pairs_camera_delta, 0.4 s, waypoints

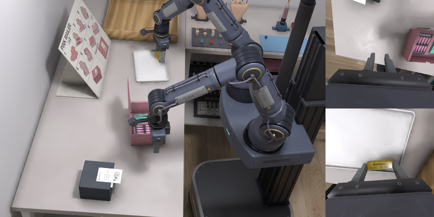R -14 -259 2199, -6 71 71, -30 -69 66, 69. L -25 137 1643, -5 71 71, -13 -71 70, 26. Base. Camera 1393, 5 -71 -71

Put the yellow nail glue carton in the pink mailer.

R: position x=+1 y=-26 z=-49 rotation rx=+0.0 ry=+0.2 rz=+0.2 grip=-2 | L: position x=+0 y=+0 z=+0 | base forward=+0 left=+0 turn_left=+0.0
